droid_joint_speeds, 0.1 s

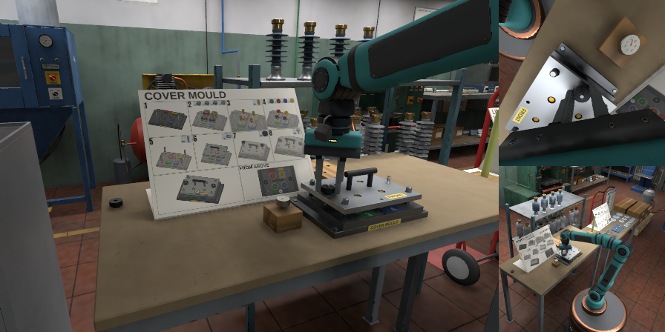R joints 13 -17 122 0 74 40, 466 -92 74, 0 0 -100, 80 60 0, 29. Base. Camera 81 434 315, 75 -60 -30, -62 -78 1

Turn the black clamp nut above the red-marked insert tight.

[0.00, 0.00, 0.00, 0.00, 0.00, 0.00, 0.82, 0.000, 0.000, 0.00]
